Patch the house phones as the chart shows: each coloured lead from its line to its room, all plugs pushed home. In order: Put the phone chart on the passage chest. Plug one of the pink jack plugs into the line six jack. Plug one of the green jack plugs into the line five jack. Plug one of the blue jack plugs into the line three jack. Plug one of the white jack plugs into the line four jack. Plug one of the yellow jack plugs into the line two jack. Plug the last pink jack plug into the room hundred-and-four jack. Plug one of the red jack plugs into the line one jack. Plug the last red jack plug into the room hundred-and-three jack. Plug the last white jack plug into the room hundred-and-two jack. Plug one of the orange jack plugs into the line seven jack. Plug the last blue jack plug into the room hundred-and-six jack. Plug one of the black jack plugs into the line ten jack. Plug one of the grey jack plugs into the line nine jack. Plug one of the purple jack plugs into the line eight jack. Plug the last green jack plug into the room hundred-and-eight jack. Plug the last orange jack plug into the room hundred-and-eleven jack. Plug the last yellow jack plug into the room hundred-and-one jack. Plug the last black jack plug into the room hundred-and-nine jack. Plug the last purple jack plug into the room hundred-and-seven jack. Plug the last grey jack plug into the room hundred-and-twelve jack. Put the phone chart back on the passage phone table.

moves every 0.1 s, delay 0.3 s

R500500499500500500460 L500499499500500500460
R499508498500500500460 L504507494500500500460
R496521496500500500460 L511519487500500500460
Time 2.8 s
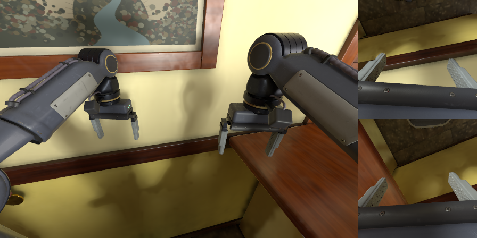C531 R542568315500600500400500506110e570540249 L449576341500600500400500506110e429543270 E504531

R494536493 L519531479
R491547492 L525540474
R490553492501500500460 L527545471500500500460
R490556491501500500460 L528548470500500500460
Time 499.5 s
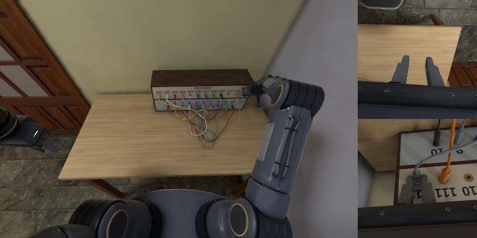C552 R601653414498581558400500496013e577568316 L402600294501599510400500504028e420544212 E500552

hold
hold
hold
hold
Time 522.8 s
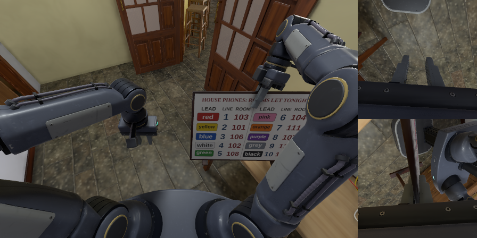C552 R564594333474589462498460408006e563535278 L468619311500600500400500500028e423534256 E500552

B510481437
B509483444
B508485451
B506487457
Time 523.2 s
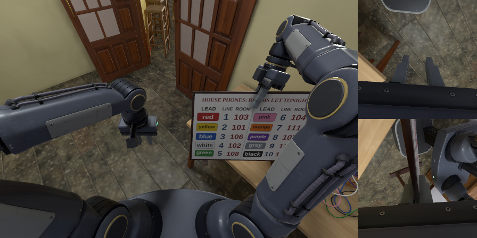C552 R564594333474589462498461408006e562535278 L468619311500600500400500500028e422534256 E500552

B505490466
B504492474
B503495481
B502497491
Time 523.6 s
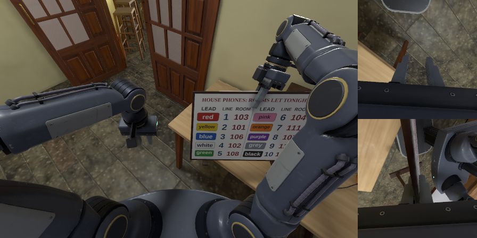C552 R564594333474589462498461408006e561535279 L468619311500600500400500500028e422534255 E500552

B504499494
B511499487
B521498473
B531496460
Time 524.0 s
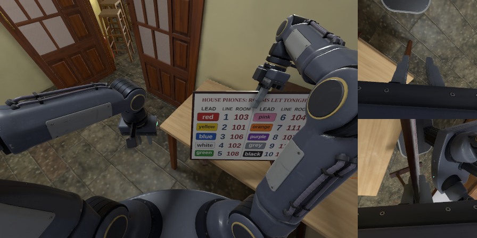C552 R564594334474589462498461408006e560535279 L468619311500600500400500500028e421534254 E500552

B541495447
B549494438
B556492429
B561491423
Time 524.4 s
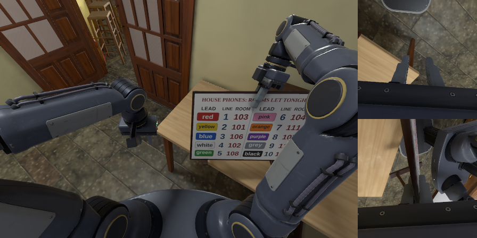C552 R564593334474589463498461408006e562535282 L468619312500600500400500500028e422534259 E500552

B561491422
B561491422
B560491423
B556492428
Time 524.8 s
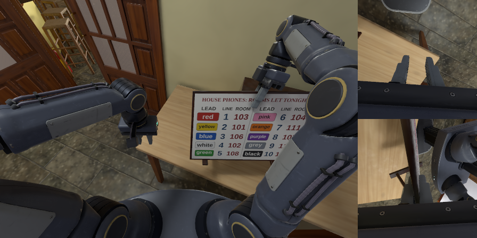C552 R564594334474589462498461408006e561535280 L468619312500600500400500500028e422533254 E500552

B549493436
B543494445
B534496456
B524497470
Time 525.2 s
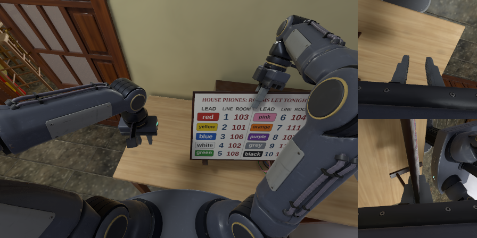C553 R564594333474589462498460408006e562535280 L468619311500600500400500500028e422533257 E500552

B512499484
hold
hold
hold
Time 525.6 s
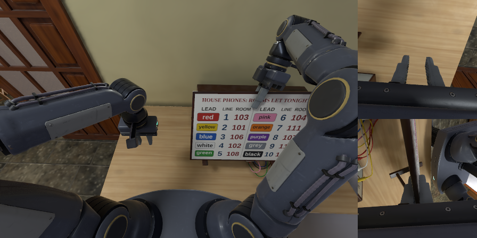C553 R564594333474589462498460408006e561535278 L468619311500600500400500500028e421533253 E500552

hold
hold
hold
hold
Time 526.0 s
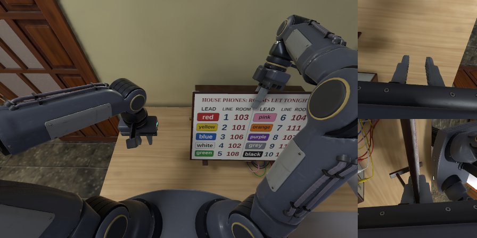C552 R564593333474589463498461408006e561535280 L468618311500600500400500500028e421534254 E500552

R487501497499501500500
R473505495498503500500
R463510494498504501500
R460514496498504501500
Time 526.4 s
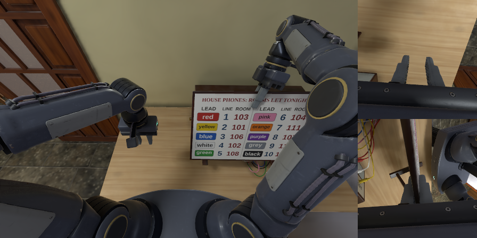C552 R564594334474589462498461408006e561535280 L468619311500600500400500500028e421534254 E500552

R460518500498504501500
R462521503497504500500
R465524506497504500500e481504514
R468527509497503500500e479506518
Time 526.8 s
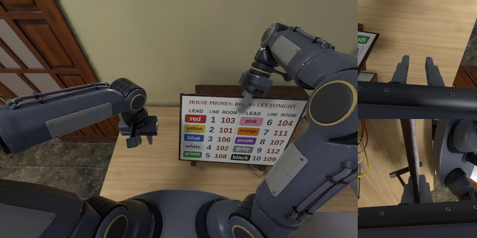C552 R551598332472588463493460409006e559534277 L468619311500600500400500500028e421534254 E500552

R472530512497503500500e480509522
R478531513497504501500e482511525
R487532514497504501500
R495531515497504500500
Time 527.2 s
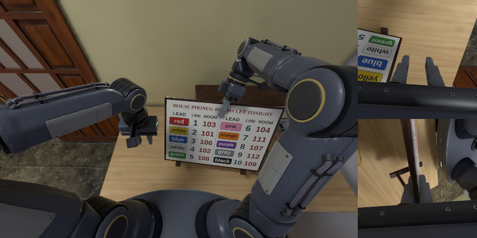C552 R536609335469587463488457410006e552535282 L468619311500600500400500500028e421534254 E500552

R500526517497503500500
R502519519498503500500
R503511519
R504506518499501500500
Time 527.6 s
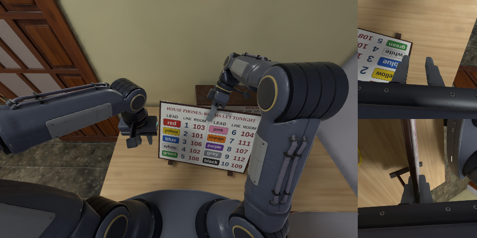C552 R530623341466586462483454413006e546540292 L468619311500600500400500500028e422533254 E500552

R504502518
R504500519
R503499518
R503499518
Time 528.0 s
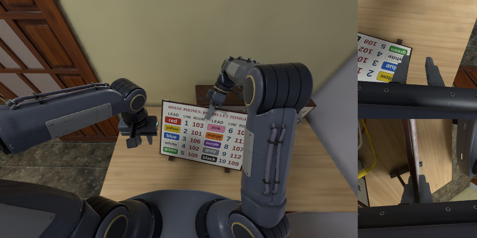C552 R531629349465585461481453414006e545546301 L468619311500600500400500500028e421534254 E500552

R503499518e498515515
R503499517e498515514
R502499510
R501498503
